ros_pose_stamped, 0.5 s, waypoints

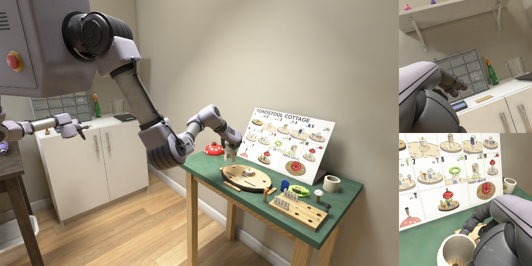R 477 -489 139, 41 14 -90, 22 -98 -5, 29, tips 14 16 124, 23 75 125, 5 45 63, -12 43 56, -28 40 51. L 500 453 108, 65 29 -70, -40 -66 -64, 96, tips 15 12 123, 26 -105 124, 5 -106 125, -16 -106 122, -40 -102 103. Base. Camera -459 -644 528, 90 30 -33, 32 -95 1
right_pose: {position: {x: 0.4770, y: -0.4890, z: 0.1387}, orientation: {x: -0.970, y: -0.101, z: -0.217, w: 0.047}}
right_gripper: {position: 0.0287}
right_thumb: {thumb_x: 0.0143, thumb_y: 0.0161, thumb_z: 0.1241}
right_index: {index_x: 0.0230, index_y: 0.0749, index_z: 0.1253}
right_middle: {middle_x: 0.0050, middle_y: 0.0446, middle_z: 0.0631}
right_ring: {ring_x: -0.0118, ring_y: 0.0427, ring_z: 0.0557}
right_little: {little_x: -0.0277, little_y: 0.0398, little_z: 0.0506}
left_pose: {position: {x: 0.4995, y: 0.4526, z: 0.1077}, orientation: {x: -0.868, y: 0.314, z: -0.278, w: 0.267}}
left_gripper: {position: 0.0960}
left_thumb: {thumb_x: 0.0150, thumb_y: 0.0120, thumb_z: 0.1231}
left_index: {index_x: 0.0259, index_y: -0.1054, index_z: 0.1244}
left_middle: {middle_x: 0.0050, middle_y: -0.1062, middle_z: 0.1253}
left_ring: {ring_x: -0.0161, ring_y: -0.1064, ring_z: 0.1217}
left_little: {little_x: -0.0397, little_y: -0.1020, little_z: 0.1032}
base: {forward: 0.0000, left: 0.0000, turn_left: 0.000}

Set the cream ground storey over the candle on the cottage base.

right_pose: {position: {x: 0.4524, y: -0.5722, z: 0.1383}, orientation: {x: -0.958, y: 0.184, z: -0.218, w: -0.019}}
right_gripper: {position: 0.0136}
right_thumb: {thumb_x: 0.0163, thumb_y: 0.0314, thumb_z: 0.1214}
right_index: {index_x: 0.0220, index_y: 0.0610, index_z: 0.1224}
right_middle: {middle_x: 0.0050, middle_y: 0.0441, middle_z: 0.0638}
right_ring: {ring_x: -0.0116, ring_y: 0.0423, ring_z: 0.0559}
right_little: {little_x: -0.0273, little_y: 0.0395, little_z: 0.0514}
left_pose: {position: {x: 0.4998, y: 0.4527, z: 0.1078}, orientation: {x: -0.868, y: 0.313, z: -0.278, w: 0.267}}
base: {forward: 0.0000, left: -0.0003, turn_left: 0.000}
